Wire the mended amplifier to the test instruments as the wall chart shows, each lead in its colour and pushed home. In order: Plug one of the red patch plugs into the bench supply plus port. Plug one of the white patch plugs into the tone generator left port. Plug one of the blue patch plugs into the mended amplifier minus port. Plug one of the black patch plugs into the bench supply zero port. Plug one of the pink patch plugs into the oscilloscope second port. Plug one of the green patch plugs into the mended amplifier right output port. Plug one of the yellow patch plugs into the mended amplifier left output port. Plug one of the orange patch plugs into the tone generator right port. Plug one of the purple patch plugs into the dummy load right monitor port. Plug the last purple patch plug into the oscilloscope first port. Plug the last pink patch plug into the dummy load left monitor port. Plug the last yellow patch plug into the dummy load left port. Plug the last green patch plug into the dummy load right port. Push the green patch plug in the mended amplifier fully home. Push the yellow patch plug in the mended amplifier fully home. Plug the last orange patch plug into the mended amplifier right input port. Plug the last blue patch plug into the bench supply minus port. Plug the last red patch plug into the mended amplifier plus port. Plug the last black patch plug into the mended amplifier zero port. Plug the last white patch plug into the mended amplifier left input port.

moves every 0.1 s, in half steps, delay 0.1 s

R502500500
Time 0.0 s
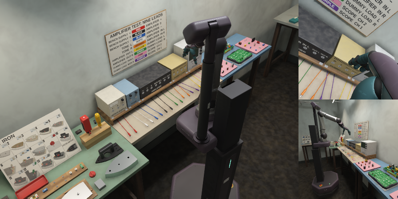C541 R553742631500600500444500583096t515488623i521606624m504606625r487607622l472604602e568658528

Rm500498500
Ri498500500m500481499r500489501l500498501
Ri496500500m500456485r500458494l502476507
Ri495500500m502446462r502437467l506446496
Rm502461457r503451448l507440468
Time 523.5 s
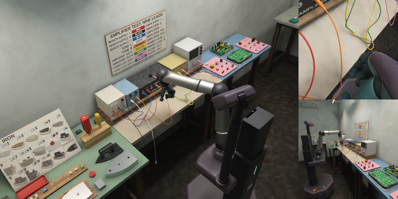C541 R511792581486595471554532578018t517524606i517570608m507544574r490540566l479539559e584733529

R549538425508462465500
R536548439509464462500
R526558452511464462500
R517564461511464462500
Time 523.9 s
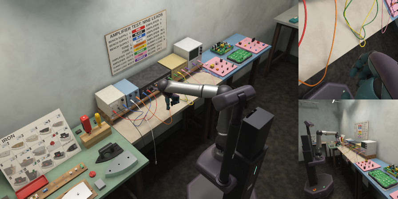C541 R518797570507596474544521588018t517524606i517570608m507544574r490540566l479539559e587732525

R512570468513464464500e477506521
R510572470513464464500
R510572470515466464500
R510572470515466464500
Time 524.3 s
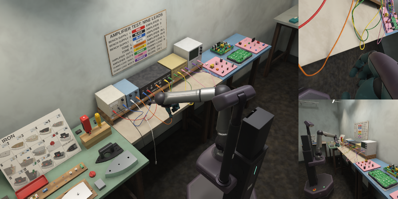C541 R521808565530594484528507596018t517524606i517570608m507544574r490540566l479539559e584733527

R510572470515464464500
R510574470513464464500
R512576470513464464500
R512576470513464464500
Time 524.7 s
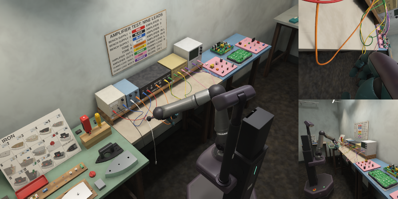C541 R523819561550587499510495599018t517524606i517570608m507544574r490540566l479539559e577735531

R510578468516464466500
R504580469516464468500
R496586468516462468500
R486594470516460472500
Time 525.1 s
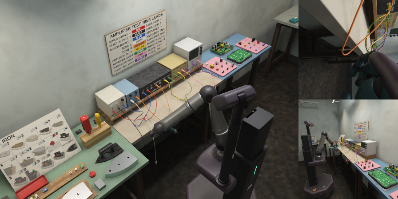C541 R525831557564575517489487599018t517524606i517570608m507544574r490540566l479539559e566739534

R476602469515458474500e381570515
R468608468515458476500e376582506
R464612468515456478500
R459614467515456478500e378592459
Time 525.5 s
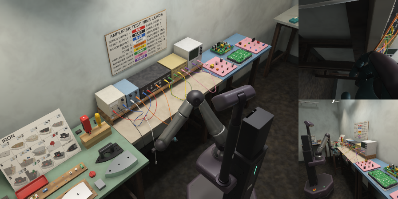C541 R522846553569562538465482592018t517524606i517570608m507544574r490540566l479539559e548749536

R460614469515454478500e386596444
R460614469515454478500e393604439
R462614469515454478500e404606428
R462612469516454480500e416606414
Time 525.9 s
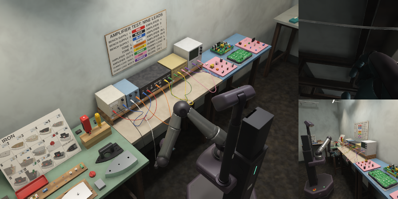C541 R514866549563547561440481577018t517524606i517570608m507544574r490540566l479539559e525768527

R462610469516454480500
R460602469514452482500
R459594467512452482500
R457582465510450485500
